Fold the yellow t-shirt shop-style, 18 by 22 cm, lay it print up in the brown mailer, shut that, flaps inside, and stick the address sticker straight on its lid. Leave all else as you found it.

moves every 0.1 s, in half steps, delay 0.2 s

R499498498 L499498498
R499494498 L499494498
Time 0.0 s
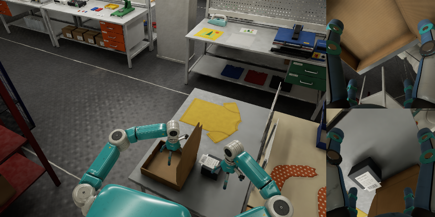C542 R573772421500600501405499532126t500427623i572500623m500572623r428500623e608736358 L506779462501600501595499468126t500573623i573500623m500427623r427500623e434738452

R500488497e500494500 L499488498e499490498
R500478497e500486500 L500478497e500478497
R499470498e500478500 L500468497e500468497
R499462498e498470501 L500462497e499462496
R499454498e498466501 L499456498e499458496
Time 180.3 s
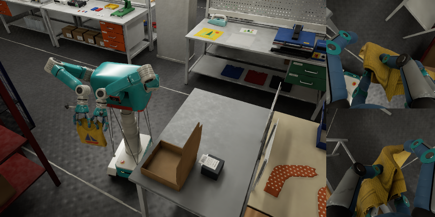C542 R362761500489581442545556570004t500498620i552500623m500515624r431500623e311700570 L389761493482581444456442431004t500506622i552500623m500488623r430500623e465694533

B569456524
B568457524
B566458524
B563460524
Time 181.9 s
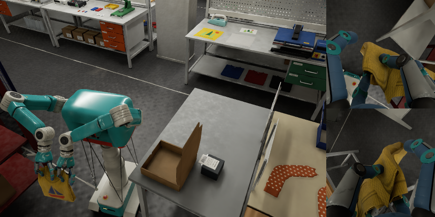C542 R340761415489581442545556570004t500498620i552500623m500515624r431500623e290700488 L366761408482581444456443431004t500506622i552500623m500488623r430500623e445694455

B496468515
B495469520
L502498502 B495470529
B495471533
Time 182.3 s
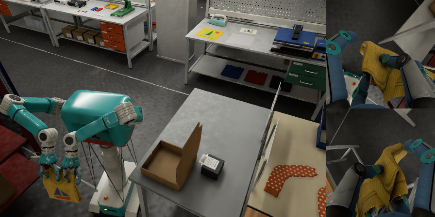C542 R347761413493581442540556573004t500498620i552500623m500515624r431500623e293700482 L375761408486581443461442428004t500506622i552500623m500488623r430500623e449694460

B496473537
B496474548
R502498500 L502498500 B496475558
B496478561
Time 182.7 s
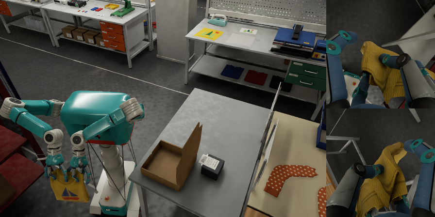C542 R360760411500581441531556577004t500498620i552500623m500515624r431500623e299700472 L388760409493581441469442424004t500506622i552500623m500488623r430500623e457694469

B496480564
R500498500 L500498500 B496483569
B496485573
B497488576
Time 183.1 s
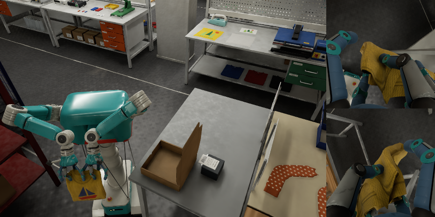C542 R384760410512581442516556581004t500498620i552500623m500515624r431500623e311700458 L411760414504581441485442420004t500506622i552500623m500488623r430500623e467694487

B498490578
B499493582
B499496585
R502498501 L502498501 B500498586
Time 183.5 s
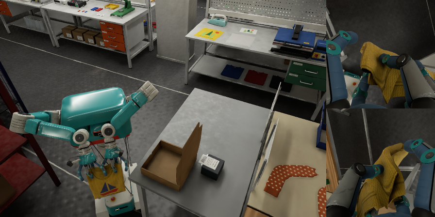C542 R410760415524581446497556583004t500498620i552500623m500515624r431500623e329700445 L436760425517581444503442418004t500506622i552500623m500488623r430500623e474694508

B500502583
B501504582
B502507579
B502509577
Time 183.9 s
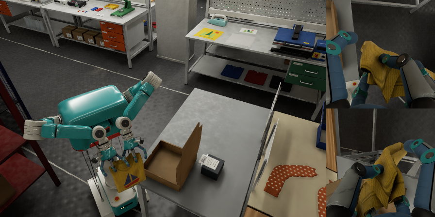C542 R438761426537581454477556579004t500498620i552500623m500515624r431500623e351700435 L460761442531581450523442422004t500506622i552500623m500488623r430500623e476694532

B502512572
B502515567
B501517559
B500520550
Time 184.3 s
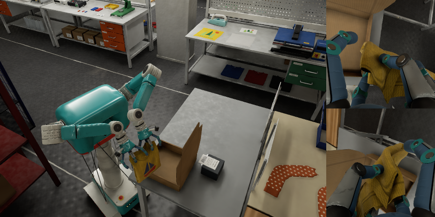C542 R461760441547581464459556572004t500498620i552500623m500515624r431500623e376700429 L480760462542581458541442429004t500505622i552500623m500488623r430500623e474694553

B498522545
B497524539
B496526538
B496527535
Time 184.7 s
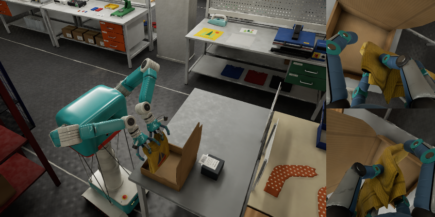C542 R476761453551581471448556564004t500498620i552500623m500515624r431500623e391700428 L491761476548581465551442436004t500505622i552500623m500488623r430500623e471694565

B496529529
B497530524
B498531517
L498496501 B500532507
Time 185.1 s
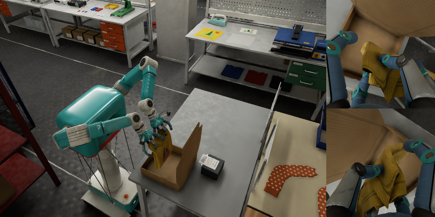C542 R482761461554581476443556560004t500498620i552500623m500515624r431500623e399700429 L495761485550581470557442441004t500505622i552500623m500488623r430500623e468694571

R497496499 L497496499 B511532502
B526533497
R508502498 B538532482
L509504491 B539530479
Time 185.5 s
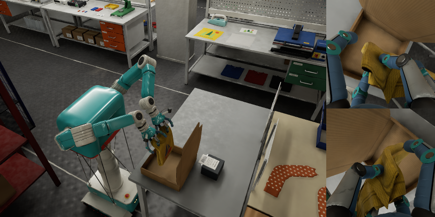C542 R487760466556580479440557556004t500498620i552500623m500515624r431500623e409700428 L499760491553580472560442445004t500505622i552500623m500488623r430500623e471694573

R497498495 B532530478
L489492505 B517530477
hold
hold
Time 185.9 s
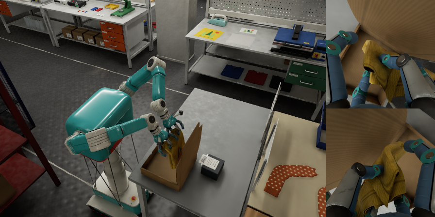C542 R503761459555581480439556556004t500498620i552500623m500515624r431500623e418700422 L514761485552581473561443445004t500505622i552500623m500488623r430500623e483694567

hold
R506500503
L499498503
hold
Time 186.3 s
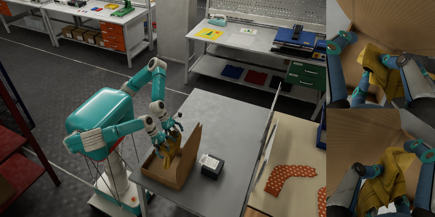C542 R499761455554581477441556559004t500498620i552500623m500515624r431500623e416700422 L512761480551581471558442442004t500505622i552500623m500488623r430500623e484694565

hold
hold
hold
B500500500
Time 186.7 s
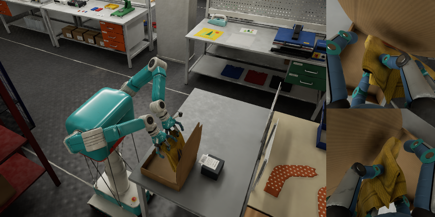C542 R499760456554581477441556558004t500498620i552500623m500515624r431500623e416700422 L512760481551581471558442443004t500505622i552500623m500488623r430500623e484694565

hold
hold
hold
hold
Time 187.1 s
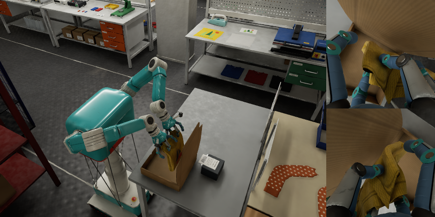C542 R499760456554581477441556558004t500498620i552500623m500515624r431500623e416700422 L512760481551581471558442443004t500505622i552500623m500488623r430500623e484694565

hold
hold
hold
hold
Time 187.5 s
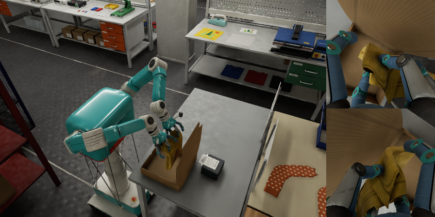C542 R500761456554581477441556558004t500498620i552500623m500515624r431500623e416700422 L512761481551581471558442443004t500505622i552500623m500488623r430500623e484694565

hold
hold
hold
hold
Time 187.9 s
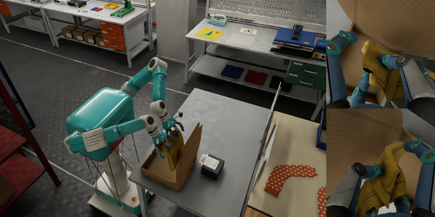C542 R500761456554581477441556558004t500498620i552500623m500515624r431500623e416700422 L512761481551581471558442442004t500505622i552500623m500488623r430500623e484694565

hold
hold
hold
hold
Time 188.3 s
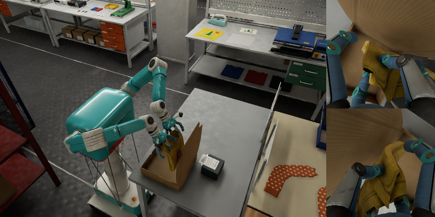C542 R500761456554581477441556558004t500498620i552500623m500515624r431500623e416700422 L512761481551581471558442442004t500505622i552500623m500488623r430500623e484694565

hold
hold
hold
hold
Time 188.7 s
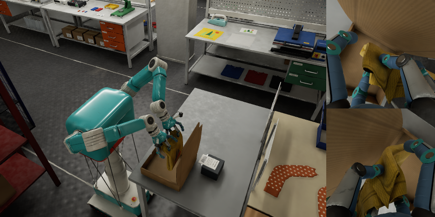C542 R500761456554581477441556558004t500498620i552500623m500515624r431500623e416700422 L512761481551581471558442442004t500505622i552500623m500488623r430500623e484694565

R505504504499500498500 L505504504499500498500
R510512506497500495500 L510510506497502495500
R516518510496502493500 L518518509496502493500
R517522512496502493500 L521522510496502493500
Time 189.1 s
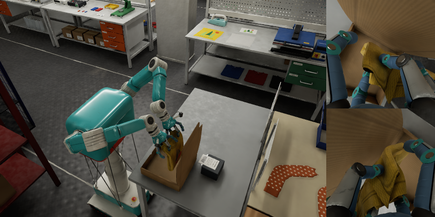C542 R500762456555580477442557558004t500498620i552500623m500515624r431500623e418700423 L513761481552580470557442443004t500505622i552500623m500488623r430500623e484694565

R519528511495502491500 L522526509495502491500
R520532508495502491500 L522528509495502489500
R519534506493502490500 L519532506495502489500
R515534503493502490500 L514534502495502491500
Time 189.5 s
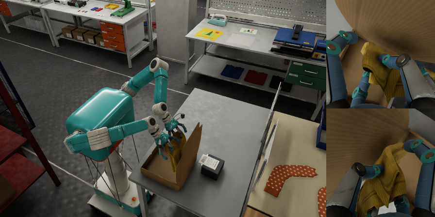C542 R505767458559576474446562557004t500498620i552500623m500515624r431500623e423703426 L518767483556576467553436443004t500505622i552500623m500488623r430500623e487697566

R511536499495502491500 L513536498496502493500
R509536495496502493500 L511536495495500494500e512518483
R511536495497500495500 L510536493496500493500e510518479
R511538495497500495500 L509538495497500495500e512524480
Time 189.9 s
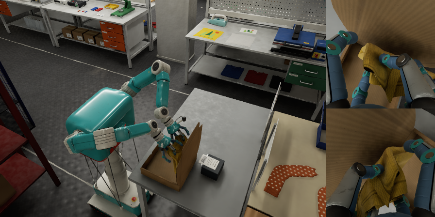C542 R508776458564571470451567555004t500498620i552500623m500515624r431500623e427707428 L522775483560571464548432445004t500505622i552500623m500488623r430500623e490700564

R508540494497500495500e517520507 L509538495497500495500e516526483
R505538497497500495500 L507538496497500495500e516528483
R502536499497500495500 L504536498497500495500e514528484
R498538501 L498538501e513526486
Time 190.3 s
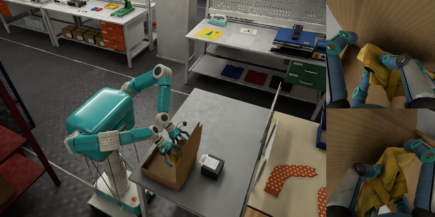C542 R511784456566568468454570554004t500498620i552500623m500515624r431500623e431711429 L524784481563568462545429446004t500506622i552500623m500488623r430500623e493706560

R492538502501500502500 L492536506500500500500e512524489
R484536508503500505500 L485534510502500504500e510518493
R480530513505500509500 L479532511505500509500e506512495
R478524514505500511500 L477526512506500512500e503506496
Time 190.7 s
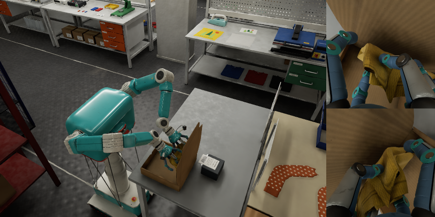C542 R510793457567568468454571554004t500498620i552500623m500515624r431500623e434716430 L524793482564567462544428447004t500506622i552500623m500488623r430500623e495711557

R475520513507500514500 L475522513507500514500
R473518514508500516500 L473518514508500516500
R473516514511500517500 L471514514509500518500
R471516514511500517500 L470514515509500518500
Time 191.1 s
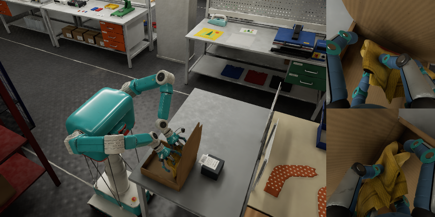C542 R505799459560575471448564557004t500498620i552500623m500515624r431500623e434718429 L519799484557574465551435443004t500505622i552500623m500488623r430500623e496712557

R471516514509500518500 L470516515509500518500
R471518517509500518500 L471520517509500518500
R471520517509500518500 L472522516509500518500e500502496
R471524517508500516500 L471522514508500516500
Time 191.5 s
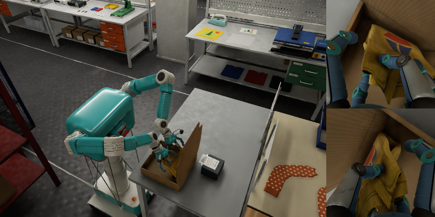C542 R499804463550584477441552561004t500498619i552500623m500515624r431500623e434719427 L512803487546584471559446439004t500505622i552500623m500488623r430500623e496712558

R472524516508500516500 L471522514510500515500
R472524516508500516500 L471524517511500517500
R471524514510500515500 L472524516508500516500
R471526514510498515500 L473524514507500514500
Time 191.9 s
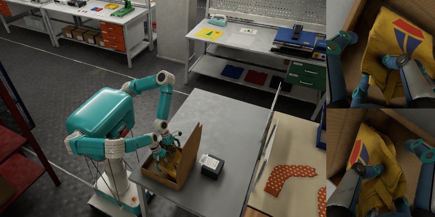C542 R493810466539591483435540564003t500498619i552500623m500515624r431500623e435722426 L506809491536591477564459436004t500505621i552500623m500487623r430500623e497713557

R475524513507500514500 L475524513507500514500
R479522511506500512500e505512502 L479522511506500512500
R482518509505500509500 L482518509505500511500
R488514506504500507500 L486512507504500507500
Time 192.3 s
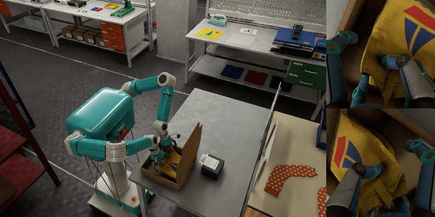C542 R487816469529595489431529567003t500498619i552500623m500515624r431500623e436726425 L501815494525595482568469434004t500505621i552500623m500487624r430500623e498717556

R491506505 L491506505
R496500502
hold
hold
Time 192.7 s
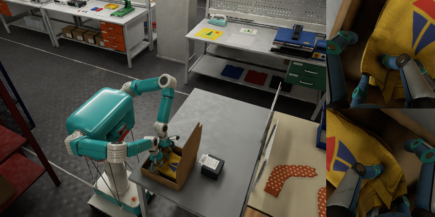C542 R485819470524597491430524567003t500498619i552500623m500515624r431500623e437727425 L499818495521596485570474433004t500505621i552500623m500487624r430500623e499718556

hold
R504498498 L502498499
R505498497 L505498497
R507500496499500498500 L509500495499500498500
R508500494498500496500 L510500493498500496500
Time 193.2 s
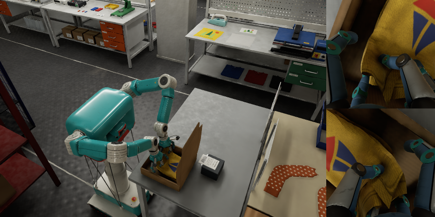C542 R486819470525596491430524567003t500498619i552500623m500515624r431500623e437727425 L499818495521596485570474433004t500505621i552500623m500487624r430500623e499719556

R510498493498500496500 L510498493498500496500
R510496493498500496500 L510496493498500496500
R510498493497500495500 L508498494497500495500
R508498494497500495500 L508498494
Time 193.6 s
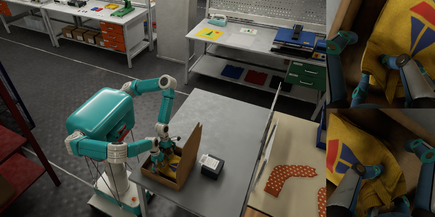C542 R488819469527596490430526567003t500498619i552500623m500515624r431500623e437728425 L502819493523596484569472433004t500505621i552500623m500487624r430500623e499719555

R506496495498500496500 L506496495498500496500
R504496495498500496500 L504496495498500496500
L502498499498500496500
hold
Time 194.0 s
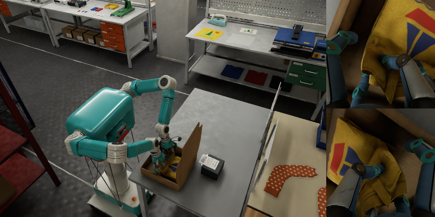C542 R490819467529595488431529566003t500498619i552500623m500515624r431500623e437728425 L504819492526595482568469434004t500505621i552500623m500487624r430500623e499720554

hold
hold
hold
R502488499498500496500 L502488499498500496500e494490496
R505480497496500493500 L505480497496500493500
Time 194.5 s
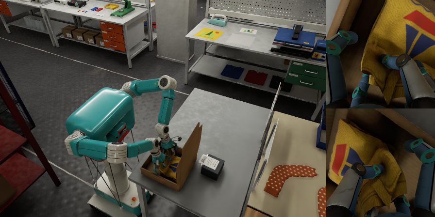C542 R490819467530595488432530566003t500498619i552500623m500515624r431500623e437728425 L504819492527594482568468434004t500505621i552500623m500487624r430500623e499720554

R509472495495500489500 L508472494495498489500
R512468494492500488500 L512468494494498488500
R518464491491500487500 L516464492493500486500
R519464488493500486500 L520464490491500487500
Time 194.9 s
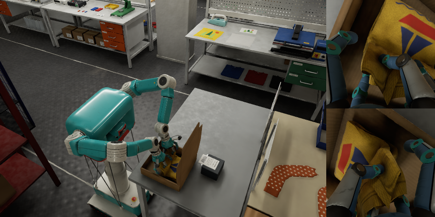C542 R492815466536592485433536565003t500498619i552500623m500515624r431500623e436724426 L506815490533592479566462435004t500505621i552500623m500487623r430500623e497716555

R519464488492500484500 L520464487490500485500
R523464488491500482500 L523464488492500484500
R525466487492500484500 L525466487492500484500
R526466485490500485500e496482509 L527466486491500482500e491488500
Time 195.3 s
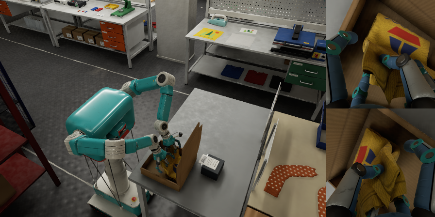C542 R497808463546587480438547563004t500498619i552500623m500515624r431500623e435720427 L510807488542587473561451438004t500505622i552500623m500487623r430500623e496713556

R526468485489500483500e496484511 L528468484491500482500e492488497
R527468486491500482500e497488508 L527470486492500484500
R527468486492500484500 L527468486492500484500
R527470486493500486500 L527468486492500484500
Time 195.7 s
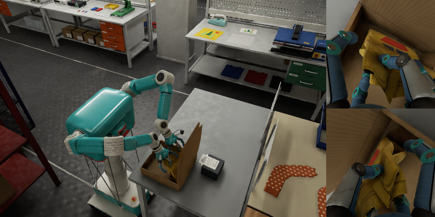C542 R503801460556579474445559559004t500498620i552500623m500515624r431500623e434717428 L517801484553579468554440441004t500505622i552500623m500488623r430500623e495711556

R525468487493500486500 L526468485490500485500
R524470486493500486500 L524470486493500486500
R524474486493500486500 L522476486493500486500
R522480486491500487500 L522480486493500486500
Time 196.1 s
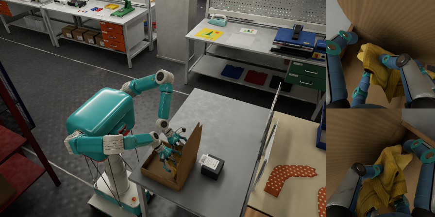C542 R509795457564571470451568555004t500498620i552500623m500515624r431500623e433716429 L523794481561570463547431446004t500505622i552500623m500488623r430500623e494710556

R521488489492500488500 L523488488494500488500e501506493
R520492490495500489500 L520492490495500489500e501506493
R512500494496500493500 L512498494e504508494
R505508497 L505508497e504510495
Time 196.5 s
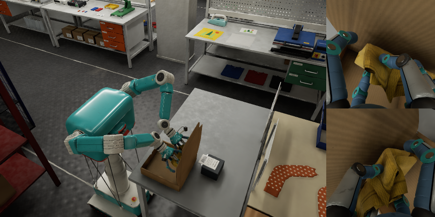C542 R515791454570563466458575552004t500498620i552500623m500515624r431500623e434717429 L528791478567562460540424449004t500506622i552500623m500488623r430500623e495712555

R500516500501500502500 L500518500
R496524500502500504500 L496524502502500504500
R489526505505500509500e505508502 L489524505505500509500
R480524513507500514500e504504503 L479524511507500514500
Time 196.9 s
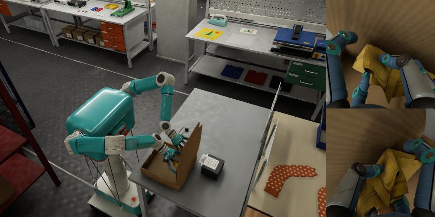C542 R516794453571562466459575551004t500498620i552500623m500515624r431500623e436720429 L530794478568561460539423449004t500506622i552500623m500488623r430500623e496714554

R472520516510500515500e499500498 L472522516509500518500
R468520516511500517500 L468520516510500520500
R466516517510500520500 L466516517510500520500
R465516520511500521500 L463516521510500520500e496492502
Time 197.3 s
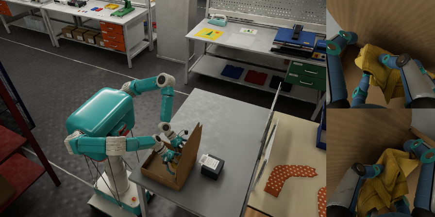C542 R512800455564570470452568555004t500498620i552500623m500515624r431500623e436720429 L525800480561571464547431445004t500505622i552500623m500488623r430500623e496714554

R465518520511500521500 L465516520510500520500e496492500
R466520517512500519500 L466518517510500520500
R466522517512500519500 L466522517510500520500
R468522516510500520500 L466522517510500520500
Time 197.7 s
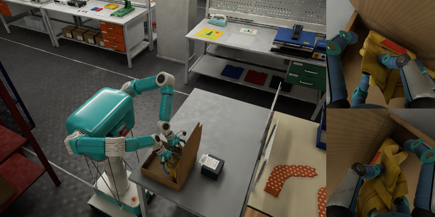C542 R504805459552582476442555560004t500498620i552500623m500515624r431500623e435721428 L518804484549581469557443440004t500505622i552500623m500488623r430500623e496713555

R469522518510500520500 L468522516512500519500
R469522518509500518500 L469522518511500517500
R468524516509500518500 L469524518509500518500
R471524517508500516500 L471524517509500518500
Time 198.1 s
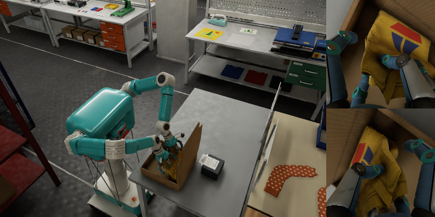C542 R497811463540590482436541564003t500498619i552500623m500515624r431500623e436723426 L511810488537590476564457436004t500505621i552500623m500487623r430500623e497715555

R472522516507500514500 L471522514508500516500e504512495
R473518514509500513500 L473518514506500512500
R479514511508500512500 L477514512505500511500
R484512508505500509500 L482512509505500509500
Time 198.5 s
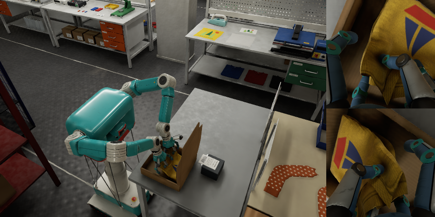C542 R491816466529595488431530566003t500498619i552500623m500515624r431500623e436727425 L504816491526595482568469434004t500505621i552500623m500487624r430500623e498717555

R490506507 L491506505503500505500
hold
L498496501
hold
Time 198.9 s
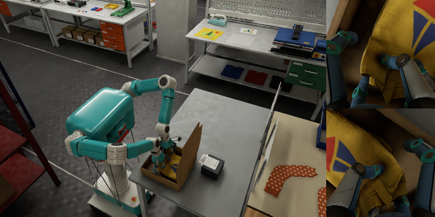C542 R488819468524597491430524567003t500498619i552500623m500515624r431500623e437728424 L502818492521597485570474433004t500505621i552500623m500487624r430500623e499719555

hold
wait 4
Lt500502499m500503497
Lt500515500m500491499
Lt500516501
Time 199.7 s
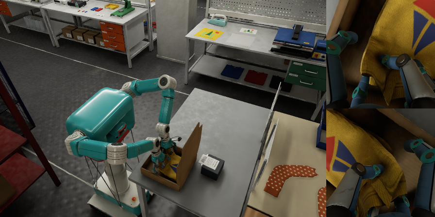C542 R488819468525596491430524567003t500498619i552500623m500515624r431500623e437728424 L502818492521597485570474433004t500505621i552500623m500487624r430500623e499719555

Lt500519502m500490500
Lt500514502m500488501
Lm500487501
Lm500487500
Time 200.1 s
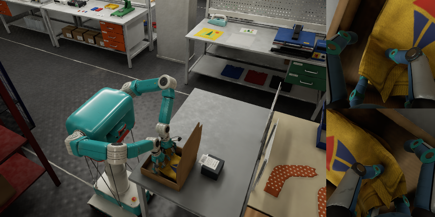C542 R488819468525596491430524567003t500498619i552500623m500515624r431500623e437728424 L502818492521597485570474433031t500524623i552500623m500478623r430500623e499719555

Lm500488500
hold
hold
hold
